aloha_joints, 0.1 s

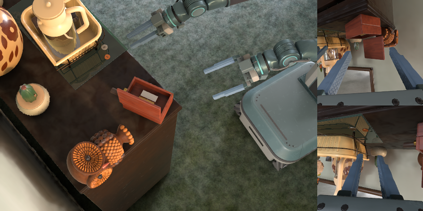R joints 13 85 116 0 -28 0, 843 -347 105, 86 -19 -47, 22 98 0, 29. L joints -22 53 30 -17 -22 18, 712 -72 132, 90 -25 -36, 27 96 0, 80. Torso joints 861. Camera 1125 283 1323, -18 -30 -94, -86 52 0
[-0.387, 0.053, 0.030, -0.298, -0.384, 0.319, 1.00, 0.220, 0.085, 0.116, 0.006, -0.492, -0.007, 0.36, 0.861]

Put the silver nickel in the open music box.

[-0.388, 0.053, 0.030, -0.299, -0.385, 0.320, 1.00, 0.230, 0.096, 0.127, -0.195, -0.549, 0.228, 0.36, 0.861]
